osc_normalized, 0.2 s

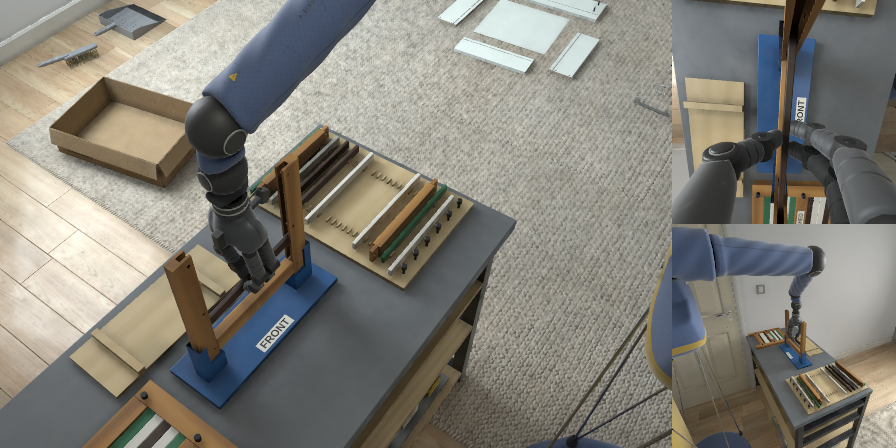R 792 153 170, -3 0 -100, -99 13 4, 3, tips 0 -11 176, 15 14 178, -15 14 178. Base. Camera 262 712 1189, 33 -55 -76, -87 -49 -2

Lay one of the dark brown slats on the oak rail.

[0.000, 0.003, -0.181, 0.000, 0.000, 0.000, 1.00, 0.000, 0.000, 0.000, 0.000, 0.000, 0.000, 0.000, 0.000, 0.000, 0.000, 0.000, 0.000]
